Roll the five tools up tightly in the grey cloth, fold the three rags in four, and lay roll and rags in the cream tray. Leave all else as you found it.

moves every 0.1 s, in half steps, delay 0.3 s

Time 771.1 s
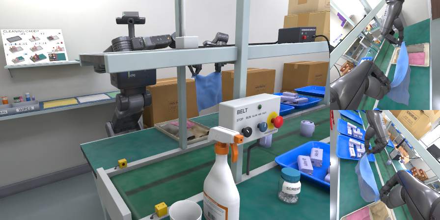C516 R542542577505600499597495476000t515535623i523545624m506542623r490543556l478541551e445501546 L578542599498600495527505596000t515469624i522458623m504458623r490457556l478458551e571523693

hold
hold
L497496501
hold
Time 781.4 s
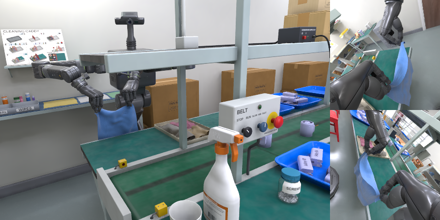C516 R411578528505600499597495476000t515535623i523545624m506542623r490543556l478541551e322526577 L447578550499600495527505596000t515469624i522457623m504458623r490457556l478458551e532526595

R524512467 L522512466
R522514466 L522514466
R523514464 L524514467
R523514464 L524514465
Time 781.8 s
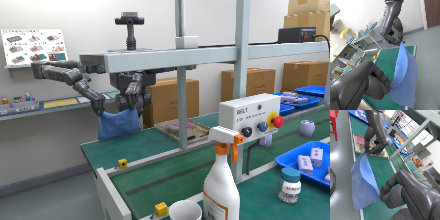C516 R415581521505600499597495476000t515535623i523545624m506542623r490543556l478541551e326526569 L451581543499600495528505596000t515469624i522457623m504458623r490457556l478458551e534526595

R524514467 L523516464
R524514467 L523516464
R523516464 L522516466
R523516464 L524514467
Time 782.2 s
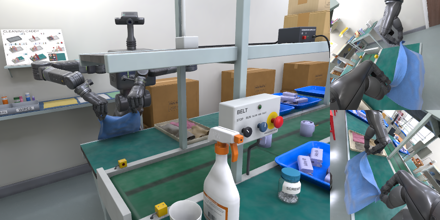C516 R419584514505600499597495476000t515535623i523545624m506542623r490543556l478541551e331526562 L455584536499600495528505596000t515469624i522457623m504458623r490457556l478458551e535529596

R522516466 L522516466e495504497
R524514467e528494467 L523516464
R522512466e529496470 L522514466
R522510466 L522512466
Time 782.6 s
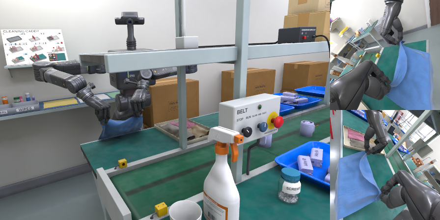C516 R424588506505600499597495476000t515535623i523545624m506542623r490543556l478541551e336527555 L460588528498600495527505596000t515469624i522457623m504458623r490457556l478458551e535531596

R521512468 L521512468
R521510468 L521510468
R521510468 L521508468
R523508469 L521508468
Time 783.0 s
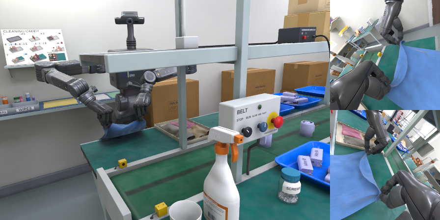C516 R428591499505600499597495476000t515535623i523545624m506542623r490543556l478541551e342527549 L464591521499600495527505596000t515469624i522457623m504458623r490457556l478458551e533532596

R521508468 L521508468
R521508468 L521508468
R521508468 L521508468
R521506468 L520508470
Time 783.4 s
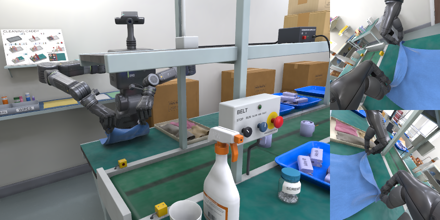C516 R433594492505600499597495476000t515535623i523545624m506542623r490543556l478541551e349528544 L468594514499600495527505596000t515469624i522457623m504458623r490457556l478458551e532534595

R517504475e527500482 L517506475
R513504484 L514502482
R508500493 L508500493
L503498499
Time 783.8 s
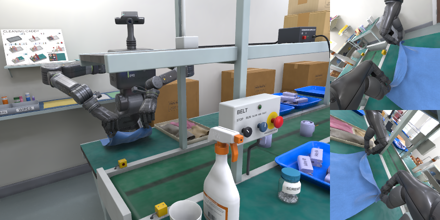C516 R436596486505600499597495476000t515535623i523545624m506542623r490543556l478541551e355529540 L472596507499600495528505596000t515469624i522457623m504458623r490457556l478458551e529536594

hold
R501496503
hold
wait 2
R500496504
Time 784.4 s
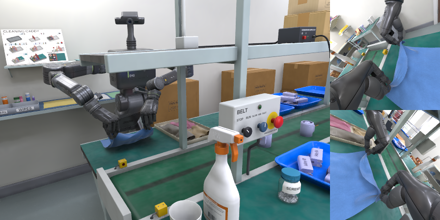C516 R437596484505600499597495476000t515535623i523545624m506542623r490543556l478541551e356529539 L473596506499600495527505596000t515469624i522457623m504458623r490457556l478458551e529536594

L500496504
hold
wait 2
R502496496 L500498500500498500500e494512499
R503496490 L499498497500496500500e492518498
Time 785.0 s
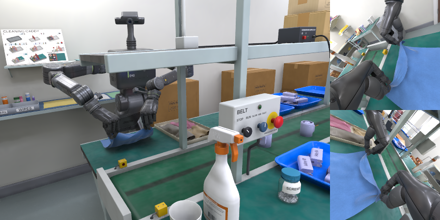C516 R437596484505600499597495476000t515535623i523545624m506542623r490543556l478541551e356529539 L473596506499600495527505596000t515469624i522457623m504458623r490457556l478458551e529536594

R506498483500498500500 L498500495500494500500e487520498
R508498479500496500500 L499498493500494500500e486516497
R510496476500496500500 L499498493500492500500
R509496478500496500500 L501500494498492499500
R508496475500496500500 L500498491498492499500
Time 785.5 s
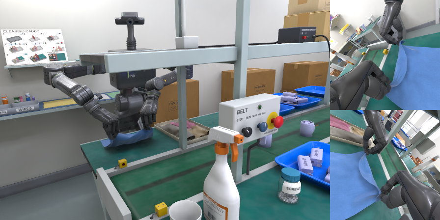C516 R438596482505600499597495477000t515535623i523545624m506542623r490543556l478541551e359530538 L473596505499600495525505597000t515469624i522457623m504458623r490457556l478458551e527539594

R507498477 L499498493500494500500
R507498481497498501500 L498498495500494500500
R506496488497498501500 L500498496
hold
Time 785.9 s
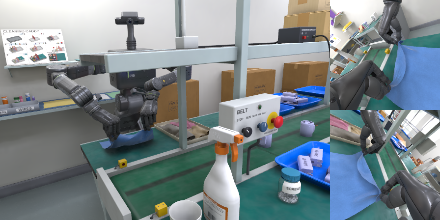C516 R440596476505600500598495480000t515535623i523545624m506542623r490543556l478541551e364531535 L473597503499600495520505598000t515469624i522457623m504458623r490457556l478458551e525540593

hold
hold
hold
hold
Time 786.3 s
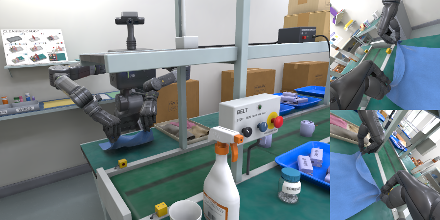C516 R441596474505600499598495481000t515535623i523545624m506542623r490543556l478541551e366532534 L472597502499600495517505598000t515469624i522457623m504458623r490457556l478458551e524540592

R495496509 L499498506
R491496518 L498498508
R486494527 L496498512
R483492534 L495498515
R481490537 L494500517
R480490539 L494500517
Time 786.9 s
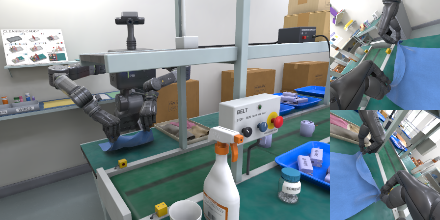C516 R439596476505600499598495481000t515535623i523545624m506542623r490543556l478541551e363531536 L472597503499600495518505598000t515469624i522457623m504458623r490457556l478458551e524540592

R480492539 L494500517
R478494538e468490519 L494500517
R478498538e470490519 L493502519
R480502539 L491502522
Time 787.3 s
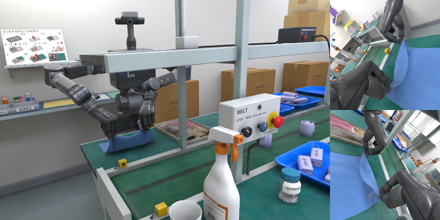C516 R435595482505600499598495481000t515535623i523545624m506542623r490543556l478541551e355530540 L471597505499600495517505598000t515469624i522457623m504458623r490457556l478458551e526540593

R480508539 L489506526
R479512541 L488506528
R479512541503498499500 L488506528e505522507
R479512541 L491506527e503528508
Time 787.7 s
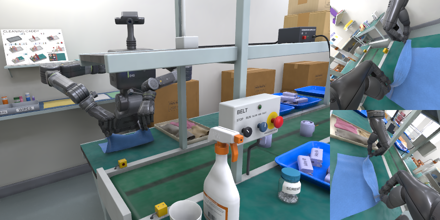C516 R431595490505600498598495481000t515535623i523545624m506542623r490543556l478541551e349528544 L469598509499600495517505598000t515469624i522457623m504458623r490457556l478458551e527541594

R479514541500500500500 L489506526
R480514539 L489506526
R482516536 L490508524
R484516532 L493512523
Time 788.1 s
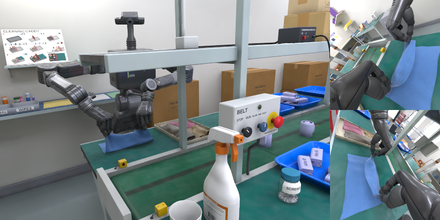C516 R427598497505600500598495481000t515535623i523545624m506542623r490543556l478541551e343529549 L466600514499600495517505598000t515469624i522457623m504458623r490457556l478458551e528545596

R487520529 L494514520
R489520526 L495514518
R490522524 L494512517
R490520524 L495514515
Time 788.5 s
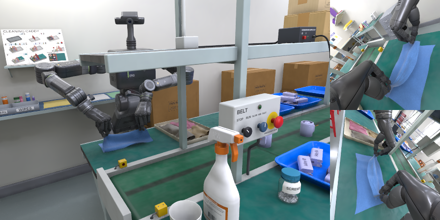C516 R423602504505600499598495481000t515535623i523545624m506542623r490543556l478541551e339529552 L464602518500600495517505598000t515469624i522457623m504458623r490457556l478458551e529547597

R493518519 L496514512
R496516512 L499516506
R500514504 L500516500
R502512501 L503518495
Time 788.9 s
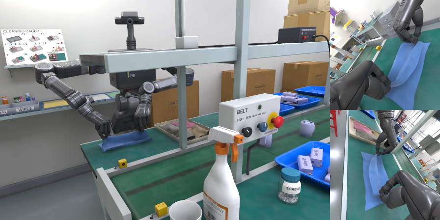C516 R420607508505600499598495481000t515535623i523545624m506542623r490543556l478541551e337529554 L463605521500600495517505598000t515469624i522457623m504458623r490457556l478458551e529550598

R503512499 L504518493
R503512499 L504518493
R503508499 L503514495
R503506499 L502510496
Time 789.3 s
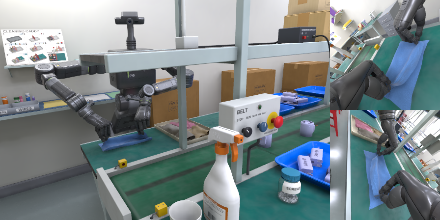C516 R420610509505600499598495481000t515535623i523545624m506542623r490543556l478541551e338530554 L463609520500600495517505598000t515469624i522457623m504458623r490457556l478458551e528552598

hold
hold
hold
hold
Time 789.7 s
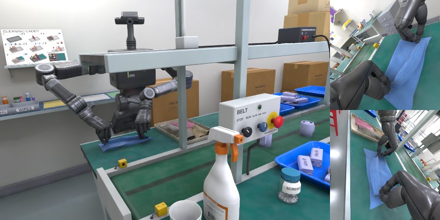C516 R421612508505600499598495481000t515535623i523545624m506542623r490543556l478541551e339531553 L464612519499600495518505598000t515468624i522457623m504458623r490457556l478458551e527553598

R498496504t501507497i500501500m500503500r500500502l500500501 L502498505t501491497i500496501m502496500r500501502l500501501
R498494504t501495500i502516502m501517503r500499504l500499503 L502496505t500502500i503483503m502483502r500503506l501501503
R498494504t500487501i503524502m500528503r500499506l501498507 L502496505t500510501i503474503m501473503r500502508l501503506
R499494502t500485502i501520500m500525503r500499504l500499504 L502494505t500513502i501475501m501479502r500501507l501502507
Ri499515499m499515500 Lt500509501m500485500
R496494503t500496500r500500502l500500502 L502496505r500500502
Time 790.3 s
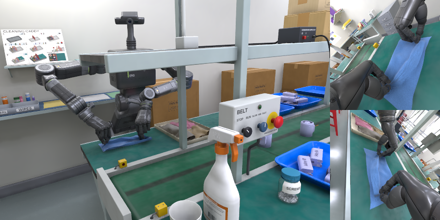C516 R420612508505600499598495481002t516535623i524552626m507552624r490542559l478541553e339531553 L464612519499600495518505598004t515467623i524449626m506448624r490459559l478459553e528553598

R496492503 L502494505r500500501l500500501e502492496
R498486504r500500502 L501486507
R498478504r500500502l501500501 L501478507
R498474504 L501474507
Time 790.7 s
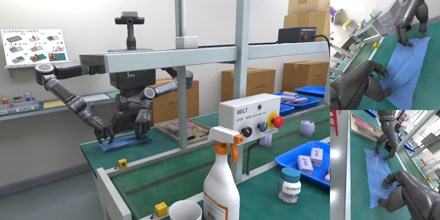C516 R420612508505600499598495481035t515522624i524571625m506572625r490541563l478540557e338530554 L464612520499600495517505598035t515478624i524428626m506428625r490459565l479461559e528553598

R498474504r500499501l500500501 L500474509
R498474504r500499501 L501474507
R496476503 L503476508
R498482504 L502482505
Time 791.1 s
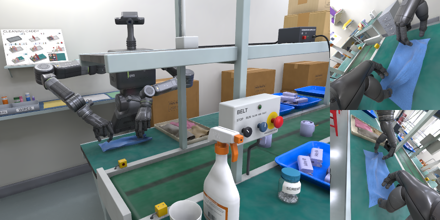C516 R419608509505600499598494481035t515522624i523572625m506572625r490541565l479540559e337530555 L464608521499600495517505598036t515479624i524428626m506427625r490459565l478461559e530550598

hold
hold
hold
L504504500495496502500
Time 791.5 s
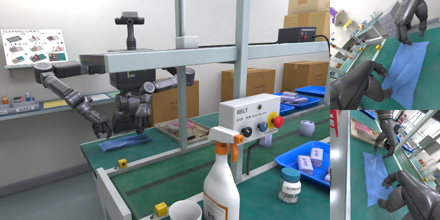C516 R418604509505600499598495481035t515522624i523572625m506572625r490540566l478540559e336529556 L464604522499600495517505598036t515479624i524428626m506427625r490459565l478461559e531549598

L507508499490494502500
L510516498486492502500
L508518497485492503500
L504522500
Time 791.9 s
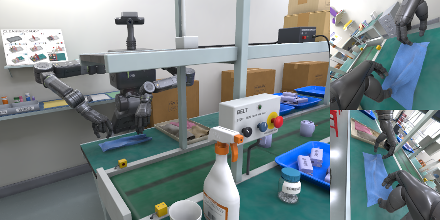C516 R418604509505600499598495481035t515522624i523572625m506572625r490540566l478540559e336529556 L465605521499600493516507598036t515479624i524428626m506427625r490459565l478461559e531550599

L504522502496498500500e496512503
L501522503e495508502
L501518503e495508502
L498512508e496508503
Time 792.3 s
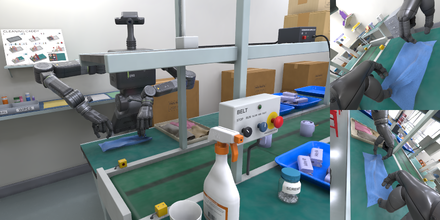C516 R419604509505600499598495481035t515522624i523572625m506572625r490540566l478540559e336529556 L466609520498599485512515598036t515479624i524428626m506427625r490459565l478461559e532555601

L498506513
L497502519
L496500521
L496500521t500501500
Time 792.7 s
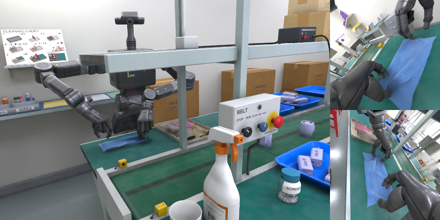C516 R418604509505600499598495481035t515522624i523572625m506572625r490540566l478540559e336529556 L465613521498599485512515598036t515478624i524428626m506427625r490459565l478461559e531556601

L494500520t500502500
L494500520
L494498520
L496498521t501503501
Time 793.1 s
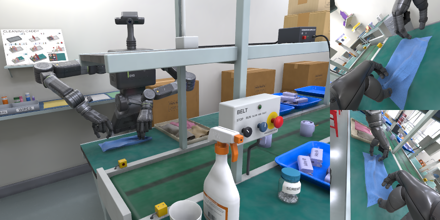C516 R418604509505600499598495481035t515522624i523572625m506572625r490540566l478540559e336529556 L465613524499599485512515598034t515477624i524428626m506427625r490459565l478461559e532557603

L496498521t501503501
L498492517t501503501
L498484513
L499474506
